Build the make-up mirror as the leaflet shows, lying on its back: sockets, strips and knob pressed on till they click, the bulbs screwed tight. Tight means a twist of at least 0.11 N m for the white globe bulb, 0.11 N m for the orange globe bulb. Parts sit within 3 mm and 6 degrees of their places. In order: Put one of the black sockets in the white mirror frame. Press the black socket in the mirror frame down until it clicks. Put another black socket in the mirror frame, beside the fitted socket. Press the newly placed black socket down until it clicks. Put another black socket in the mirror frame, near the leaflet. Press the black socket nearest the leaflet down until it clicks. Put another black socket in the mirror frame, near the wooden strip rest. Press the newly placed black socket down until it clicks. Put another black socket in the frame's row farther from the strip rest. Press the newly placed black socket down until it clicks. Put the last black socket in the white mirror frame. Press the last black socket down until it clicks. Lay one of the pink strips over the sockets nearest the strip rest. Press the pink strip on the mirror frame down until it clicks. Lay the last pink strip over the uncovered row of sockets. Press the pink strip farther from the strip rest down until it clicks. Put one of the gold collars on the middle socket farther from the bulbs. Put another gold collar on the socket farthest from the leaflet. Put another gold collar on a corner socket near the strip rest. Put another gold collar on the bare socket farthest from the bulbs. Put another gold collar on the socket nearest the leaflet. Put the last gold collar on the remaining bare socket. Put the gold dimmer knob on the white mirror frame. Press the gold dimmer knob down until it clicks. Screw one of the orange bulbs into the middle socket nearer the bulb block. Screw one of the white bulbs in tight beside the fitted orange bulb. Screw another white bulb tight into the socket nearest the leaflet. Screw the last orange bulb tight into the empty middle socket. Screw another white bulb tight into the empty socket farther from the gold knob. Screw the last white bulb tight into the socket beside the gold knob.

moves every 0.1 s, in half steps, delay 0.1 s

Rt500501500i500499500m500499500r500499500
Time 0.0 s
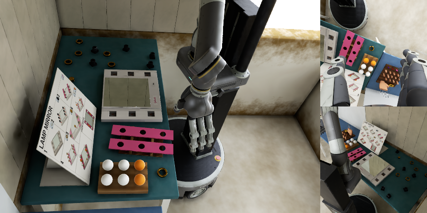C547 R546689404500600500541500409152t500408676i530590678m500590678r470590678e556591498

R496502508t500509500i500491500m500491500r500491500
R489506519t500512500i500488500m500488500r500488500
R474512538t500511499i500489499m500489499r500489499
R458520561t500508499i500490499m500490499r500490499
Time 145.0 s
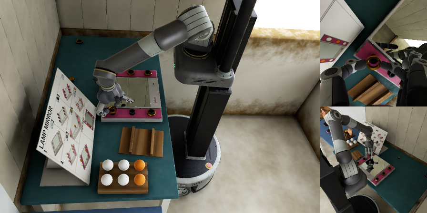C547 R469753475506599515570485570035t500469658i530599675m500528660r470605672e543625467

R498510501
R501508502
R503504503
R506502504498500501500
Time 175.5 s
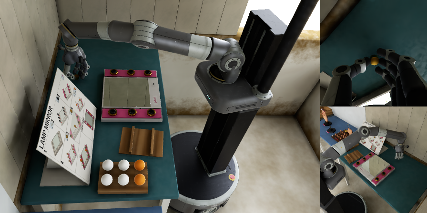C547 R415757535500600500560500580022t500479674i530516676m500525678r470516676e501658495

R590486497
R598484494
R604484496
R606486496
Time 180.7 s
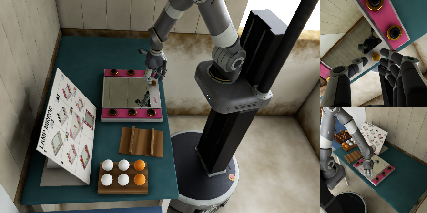C547 R517749530501600502560497580034t500471676i530526678m500528678r470526678e546598483

R487504482506500496500i500501500
R494510490
R498514498
R500516500500500500500
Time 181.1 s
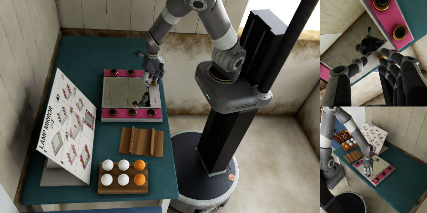C547 R514750527504600506560493580034t500470676i530527678m500527678r470527678e545601476

R500516498
R500516500
R500524498
R498528498m500501503
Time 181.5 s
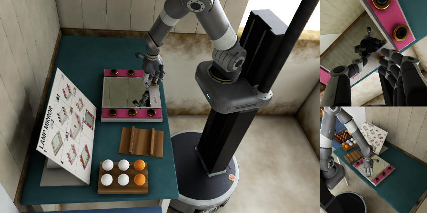C547 R515753528504600506560492580032t500470676i530527678m500526675r470527678e542602476

R498532496m500502505
R496532494m500503506
Rm500504508
Rm500505509
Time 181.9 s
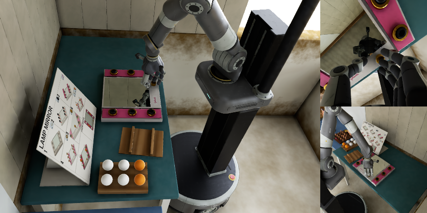C547 R515754528505600508560490580031t500470676i530527678m500525672r470527678e541604475

Rm500506510
hold
R496516492t500492500i500508500m500517511r500508501
R494488492m500520510r500508500
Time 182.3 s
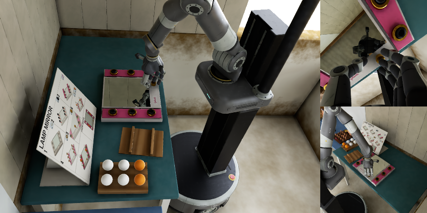C547 R515753528506599509560490580031t500470676i530528678m500524674r470527678e541604474

R497474478492482502500m500520508
R500470456492456500500m500514502
R500472430494436500500m500497497
R495484412494422498500m500492495
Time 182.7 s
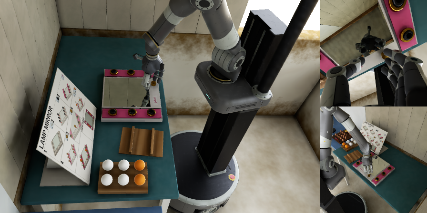C547 R514747521504600506540493592058t500463676i530535678m500545683r470535678e549599475

R493492408494416496500m500492495
R495494408496416496500
R495494406496416496500
R495492408496416496500
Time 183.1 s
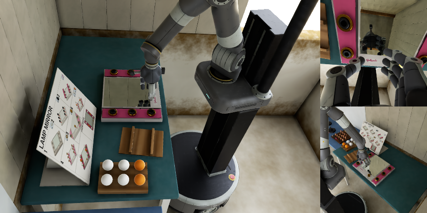C547 R513745500503600505476496597050t500463676i530535678m500535678r470535678e559594474

R495492408494416496500
R497494408494416496500
R497494408496416498500
R495494408496416498500
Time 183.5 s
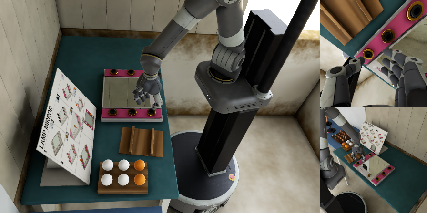C547 R512744479503600504421500561050t500463676i530535678m500535678r470535678e564592474

R495494408496416496500e505504486
R495492408496416496500e501506484
R495492406494416498500e498504488
R495494408494416498500
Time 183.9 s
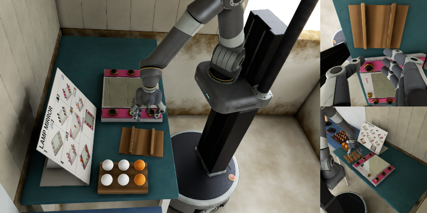C547 R511742458502600504400502499050t500463676i530535678m500535678r470535678e565593471

R495494410496416498500
R495494408496416498500
R495494408496416498500
R495492408496416500500
